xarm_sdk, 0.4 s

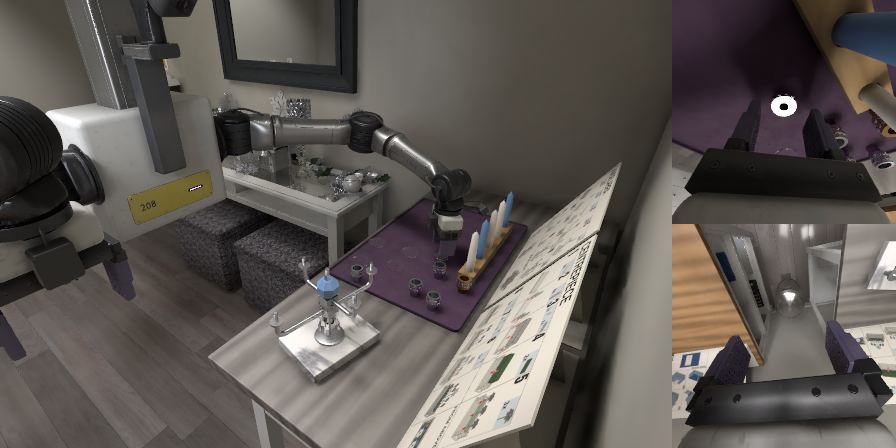R 500 -340 332, 0 0 -100, 0 100 0, 94. L 596 443 51, 1 0 -100, 64 -76 0, 53. Base. Camera 905 -400 593, -55 68 -48, 79 62 -2
right.set_servo_cartesian([499.9, -339.8, 331.8, 180.0, -0.1, 180.0])
right.set_gripper_position(850)
left.set_servo_cartesian([595.9, 443.0, 50.7, 179.9, -0.3, 40.1])
left.set_gripper_position(481)
base.move(0.0, 0.0, 0.0)

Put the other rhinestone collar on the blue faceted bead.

right.set_servo_cartesian([500.0, -339.9, 331.9, 180.0, -0.1, 180.0])
left.set_servo_cartesian([596.0, 442.4, 35.9, 179.9, -0.3, 40.1])
